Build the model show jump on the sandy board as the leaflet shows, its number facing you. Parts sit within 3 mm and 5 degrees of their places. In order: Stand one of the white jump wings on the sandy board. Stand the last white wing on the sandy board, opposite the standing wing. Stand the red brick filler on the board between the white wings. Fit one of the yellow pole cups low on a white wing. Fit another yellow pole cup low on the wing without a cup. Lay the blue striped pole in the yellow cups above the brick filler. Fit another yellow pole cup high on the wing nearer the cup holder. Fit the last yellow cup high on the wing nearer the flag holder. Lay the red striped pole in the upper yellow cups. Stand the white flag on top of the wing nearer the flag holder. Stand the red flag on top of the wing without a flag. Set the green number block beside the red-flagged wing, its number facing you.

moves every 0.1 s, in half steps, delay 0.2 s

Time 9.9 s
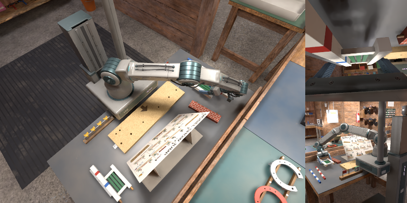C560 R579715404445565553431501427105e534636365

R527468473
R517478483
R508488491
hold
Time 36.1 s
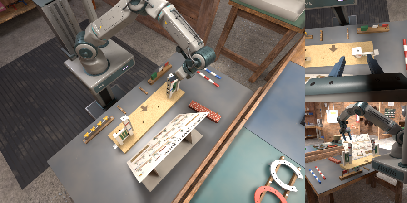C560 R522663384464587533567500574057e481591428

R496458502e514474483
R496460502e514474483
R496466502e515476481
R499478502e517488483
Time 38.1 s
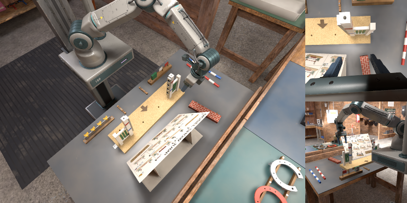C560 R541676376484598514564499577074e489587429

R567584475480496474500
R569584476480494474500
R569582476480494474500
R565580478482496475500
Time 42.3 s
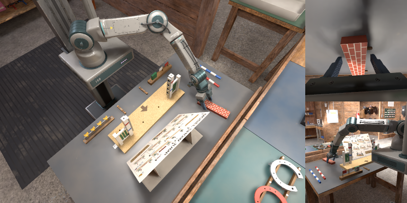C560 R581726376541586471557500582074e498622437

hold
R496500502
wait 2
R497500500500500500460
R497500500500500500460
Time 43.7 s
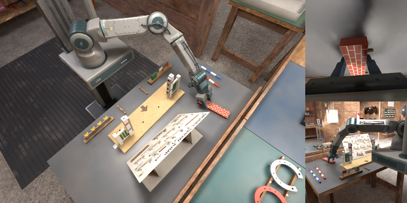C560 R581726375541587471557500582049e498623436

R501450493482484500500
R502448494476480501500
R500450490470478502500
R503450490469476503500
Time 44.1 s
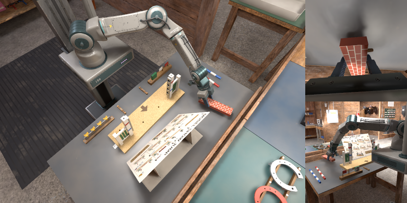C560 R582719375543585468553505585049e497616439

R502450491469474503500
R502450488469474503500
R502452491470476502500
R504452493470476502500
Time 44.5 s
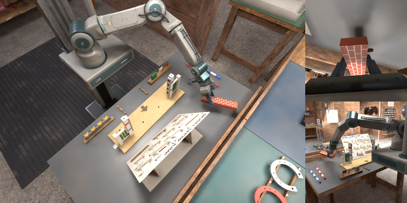C560 R583709373547578459538524589049e496611442

R504454493469476503500
R500456490469474503500
R502458491469474503500
R502456491470476502500
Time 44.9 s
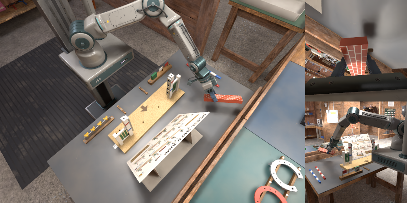C560 R584699371553570452522543587049e494603442

R502460494470476502500
R504460495470476502500
R504464495471476504500
R504466498471474504500
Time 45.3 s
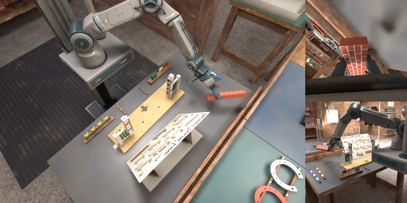C560 R585689369562559448504564577049e492596438

R504466498469474503500
R503468497470476502500
R503470497469476503500
R503470500469474503500
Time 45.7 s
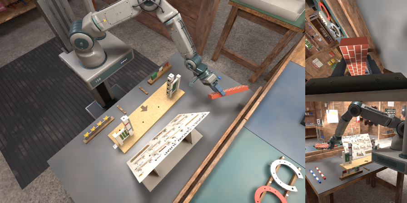C560 R586682368569549448490579561049e490591436

R501474498469474503500
R503476500472476503500
R503478500471476504500
R503478500471476504500
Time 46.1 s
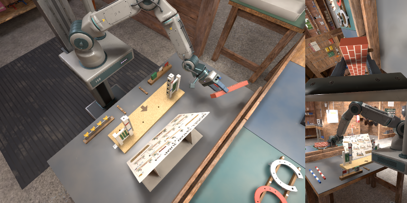C560 R587676367577540451479589540049e489589434

R501482498469476503500
R502484501469476503500
R500488503471474504500
R500486503471474504500
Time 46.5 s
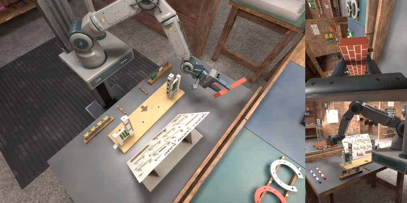C560 R588672367583534456472594519049e489588432

R499488502471476504500e511522486
R502492504471476504500e512526489
R502494507471474504500e513526484
R500496503471474504500
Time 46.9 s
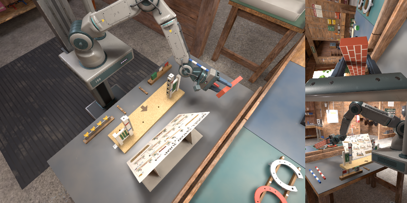C560 R589669367590528466467594490049e490589431

R497498503471476504500
R499500504469476503500
R499502507469474503500
R497504503471474504500
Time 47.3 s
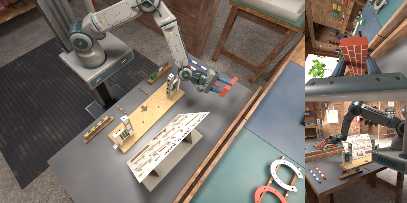C560 R589668367594525476468588465049e491591430

R496504505471476504500
R496506505471476504500e514536486
R496510507471476504500
R498514506471476504500
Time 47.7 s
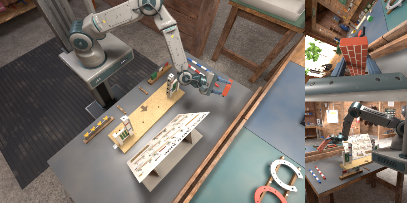C560 R589669368596524488474577442049e492595429

R496514505471476504500
R496516505469474506500
R496516505469474506500
R495520506469476506500e513544484
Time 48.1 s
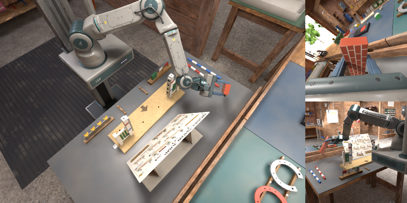C560 R589671369597526498481564426049e494599429

R495520506471476504500e513546484
R494524508472474506500e511546483
R493524505472474506500e511546480
R493526505469476506500
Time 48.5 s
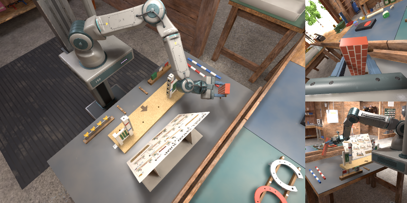C560 R589676370595531510495543410049e495605428

R495526506469476506500
R495526506469476506500
R493528502472476506500
R492530504472476506500
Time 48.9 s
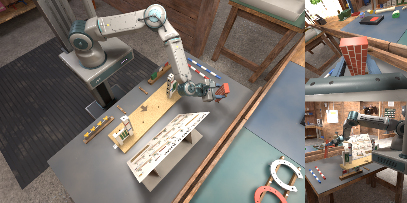C560 R588681371590538519510524403049e497611427

R492532504476480504500
R495532503482484503500
R496528502487490503500
R496520502493494502500
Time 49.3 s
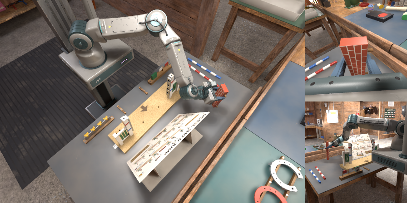C560 R587687371585546525525505403049e498617426

R496512502
hold
R497500500498500499500
hold
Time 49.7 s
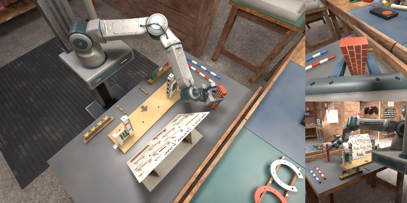C560 R587692372583549527530500405049e498620425

hold
hold
R497504500
R499508502e503528484
R499514502
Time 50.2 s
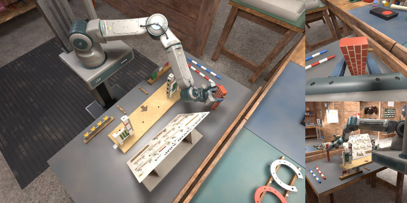C560 R587692372583549526530499405049e498620425

R497516503500502500500
R496514502
R497508503
R499506502
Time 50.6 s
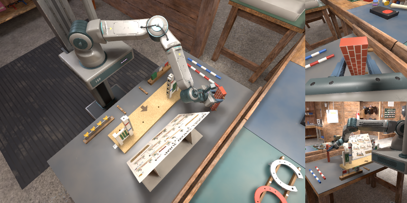C560 R587694372583549526530499405049e499623426

R497504500
R497502500
hold
hold
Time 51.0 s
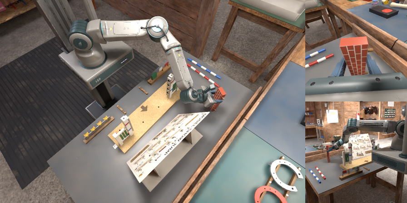C560 R587695372584549526529500404049e499623425

R497502500499500502525
hold
hold
R497500503
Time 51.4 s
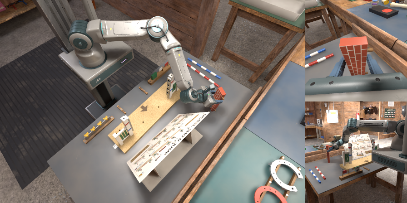C560 R587696371583549525529499404070e499623425

R496498502
R490496500
R481490498
R471484494
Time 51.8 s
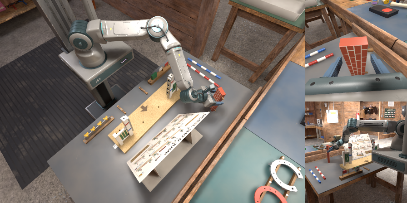C560 R587696371583549525529499404074e499623426

R468478495500502500500
R468476498500506500500
R476472504501514498500
R487472510500522500500
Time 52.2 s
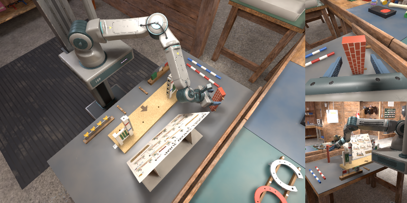C560 R583693370583549525529499404074e498620427

R497472516498530499500e495480545
R505474517498534499500e491484555
R507474516498538499500e489484558
R508474512500540500500
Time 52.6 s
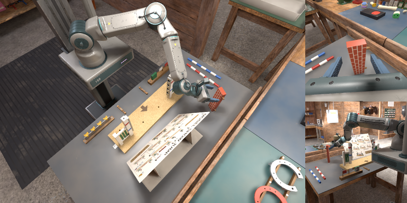C560 R580687371586549513515499401074e497613435

R508478512500540500500
R510488510498540499500
R510504510498540499500
R508522512498540499500e497536539
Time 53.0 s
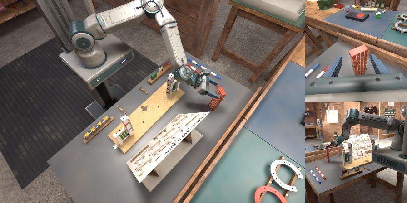C560 R582682374586549487485500401074e494607448

R507542513498540499500e501558537
R505560517498540499500e502578535
R502568517500540497500
R499568517500538497500
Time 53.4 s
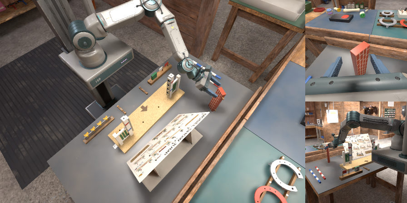C560 R584687376579548463458499409074e491612459

R498558519498538499500
R498546519500540500500
R496532520498540499500
R492518519498540499500
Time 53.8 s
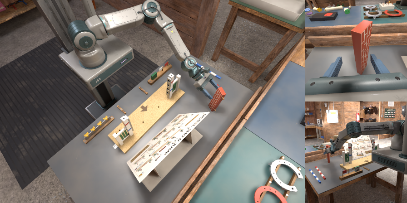C560 R585699379569548445438500422074e489628468

R488508521498540499500
R488500521501540498500
R489500520500538500500
R490500512498536499500
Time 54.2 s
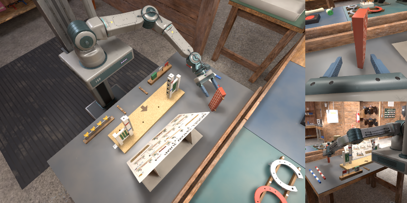C560 R584704384549547427416501445074e487638473

R492504506498530499500
R493508499500522500500
R496508492500514500500
R499508489500508500500
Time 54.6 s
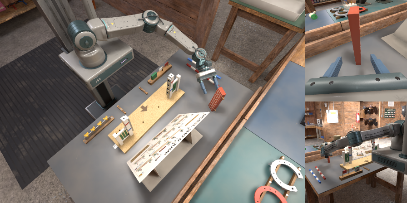C560 R582704386531547417406501466074e487643470

R500506490
hold
hold
R497500500
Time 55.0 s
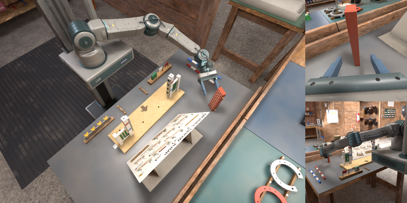C560 R583706384526547416404501471074e489645465

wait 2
R498504496500500500478
R500506490500498500500
R502512481
R503516474
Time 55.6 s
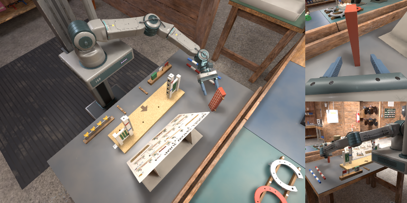C560 R583706384526547416404501470074e489645465

R504518470500498500500
R507518469
R504516473
R505514475
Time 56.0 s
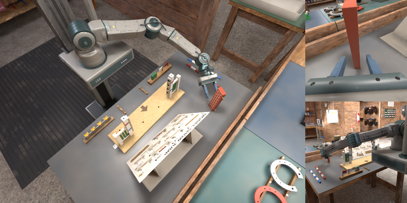C560 R584709379527547416405501469052e491647461

R503512477
R504512480
R501510483
R500506490
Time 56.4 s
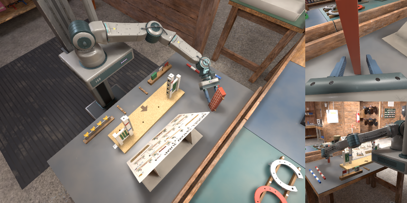C560 R586712373528547416405501469052e492650455

R498502496
hold
hold
R496500502498500499460
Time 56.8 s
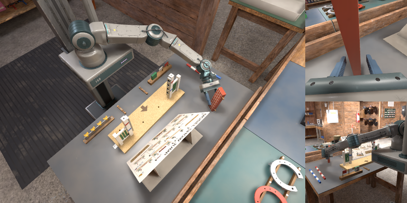C560 R587713371528547416405501469052e493651451

R497500500498500499460
R497500500500500500462
hold
R494498501
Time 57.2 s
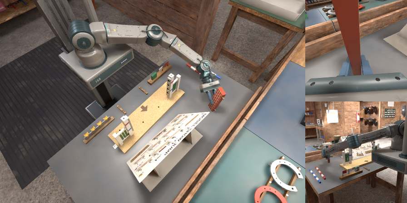C560 R587713371528547416405501469024e493652452

R496494502
R496488502
R490480502501500498500
R483474502504502498500
